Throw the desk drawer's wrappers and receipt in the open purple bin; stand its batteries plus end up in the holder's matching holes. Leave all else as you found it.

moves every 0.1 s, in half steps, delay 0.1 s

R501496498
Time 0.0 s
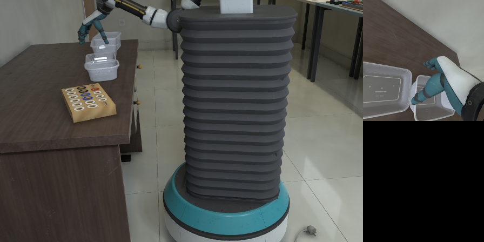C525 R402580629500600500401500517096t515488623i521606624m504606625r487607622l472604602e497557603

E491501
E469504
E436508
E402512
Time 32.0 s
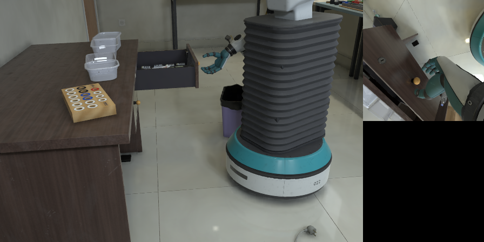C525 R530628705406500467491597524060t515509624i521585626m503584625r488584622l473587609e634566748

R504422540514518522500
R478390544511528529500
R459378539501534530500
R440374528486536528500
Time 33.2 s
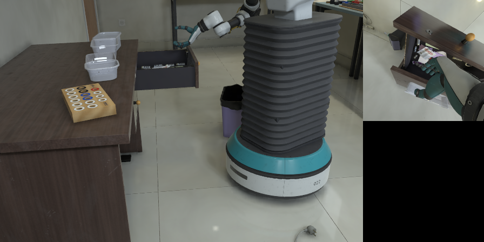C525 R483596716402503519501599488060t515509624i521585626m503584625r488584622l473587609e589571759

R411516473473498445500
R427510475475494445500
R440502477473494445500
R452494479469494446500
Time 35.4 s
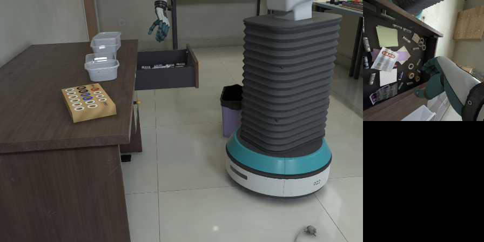C525 R463591706440578482567537436060t515509624i521585626m504584625r488585622l473587609e544535764

Rt500485501i496515500m501465474r501470484l502477498
Rt500482499i495517498m502466458r502458461l506454479
Rt500487497m500481461r502470450l506459458
Ri498506498m501494478r501488468l502480456
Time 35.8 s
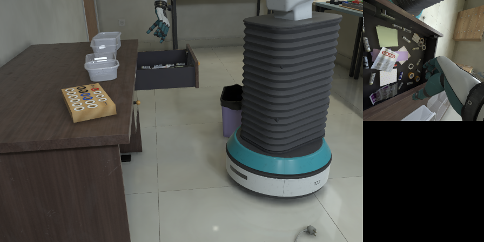C525 R463591706440578482567537436069t515490624i517604624m505544583r489541583l478541587e544535764

Rt500497499i499502499m501499492
Rm500500497r500500498l500503492
Rr501500498l500501497
hold
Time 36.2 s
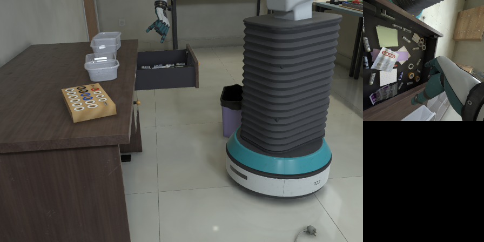C525 R463591706440578482567537436071t515487623i516603625m506544574r490540568l478539559e544535764

Rr500500498
Rr500500497
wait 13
R502496500500502498500t500503501i499500500
R502502502501516494500t500502501i500501500
R502510502502532488500
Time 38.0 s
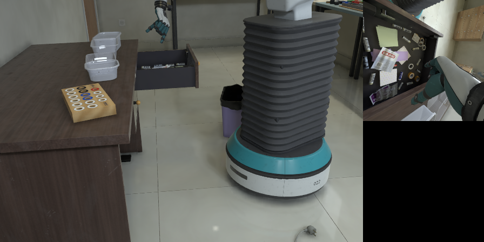C525 R463591706440578482567536435069t515489623i515602625m506544574r490540566l478539559e544536764

R501520504501554482500
R499526504500570476500
R499530504500584474500
R499532504498590474500
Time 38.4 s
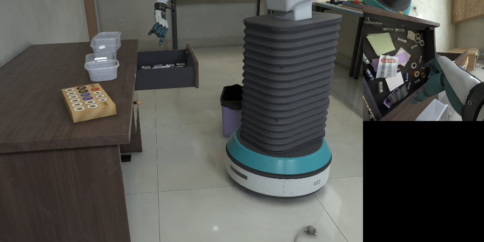C525 R463596708449586504543529415069t515489624i516603625m506544574r490540566l478539559e545545761

R499530504497594478500
R499528506497594480500
R501528506495596483500
R499528506494596485500
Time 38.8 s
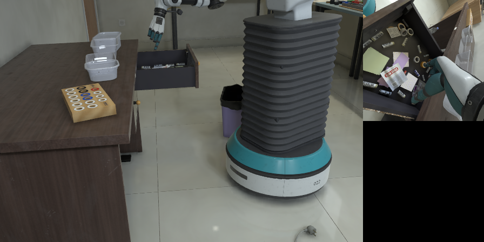C525 R463603710473593527489525404069t515489624i516603625m506544574r490540566l478539559e547556755

R499528506492598489500
R499526506491598491500
R499524508489600496500
R499524508490600500500
